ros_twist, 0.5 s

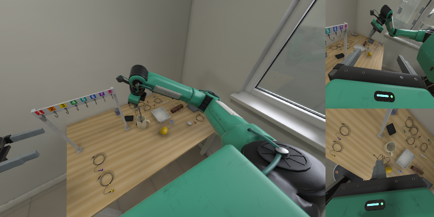R 597 -124 373, 31 12 -94, 75 -64 16, 0. L 474 229 466, 13 -98 -15, -97 -16 18, 110. Base. Head -29 44. Camera 127 -39 781, 63 -35 -69, -48 -88 0

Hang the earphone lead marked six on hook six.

right_twist: {linear: {x: 0.047, y: 0.211, z: 0.067}, angular: {x: -0.04, y: -0.12, z: 0.65}}
right_gripper: {position: 0.000}
left_twist: {linear: {x: 0.000, y: 0.001, z: 0.000}, angular: {x: 0.00, y: 0.00, z: 0.00}}
left_gripper: {position: 0.110}
cmd_vel: {linear: {x: 0.000, y: 0.000}, angular: {z: 0.000}}
head: {pan: 0.00, tilt: 0.00}
